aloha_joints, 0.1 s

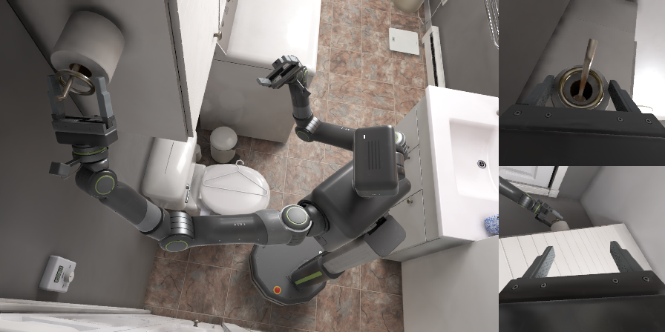R joints 56 -6 106 101 -44 46, 481 43 1659, -8 73 68, -18 -68 71, 90. L joints 78 73 60 136 -35 151, 534 539 1907, 56 -36 75, -71 -67 21, 88. Torso joints 939. Camera 44 569 2459, 27 -31 -91, -61 -78 9
[1.363, 1.279, 1.039, 2.372, -0.616, 2.630, 0.80, 0.978, -0.100, 1.847, 1.756, -0.773, 0.808, 0.82, 0.939]

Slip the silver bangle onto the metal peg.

[1.363, 1.279, 1.039, 2.372, -0.617, 2.630, 0.88, 0.978, -0.100, 1.847, 1.756, -0.773, 0.808, 0.82, 0.939]
